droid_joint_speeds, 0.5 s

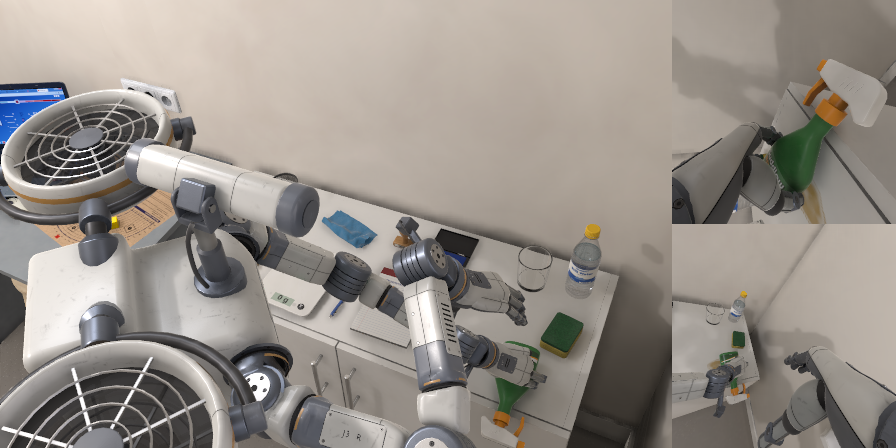R joints 104 48 -72 121 -103 98 -110, 421 -121 421, 0 0 -100, 100 0 0, 96, tips 15 -12 123, 21 106 124, 4 106 125, -13 107 122, -28 104 102. L joints 49 -5 -75 41 5 -43 17, 574 -24 33, 34 43 -83, -72 69 6, 74, tips 15 -6 124, 23 -95 125, 6 -95 125, -9 -40 60, -21 -40 54. Torso joints 635. Camera 95 -703 1303, 14 70 -70, 95 -29 -10

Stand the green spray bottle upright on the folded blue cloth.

[0.00, 0.00, 0.00, 0.00, 0.00, 0.00, 0.00, 0.00, 0.000, 0.000, 0.000, 0.000, 0.000, 0.000, 0.000, 0.000, 0.000, 0.000, 0.000, 0.000, 0.000, 0.000, 0.000, 0.10, 0.14, -0.10, 0.26, 0.16, -0.14, 0.01, 0.39, -0.003, -0.002, 0.001, 0.000, 0.000, 0.000, -0.001, 0.002, 0.000, -0.002, -0.003, -0.005, -0.001, -0.004, -0.007, -0.001]
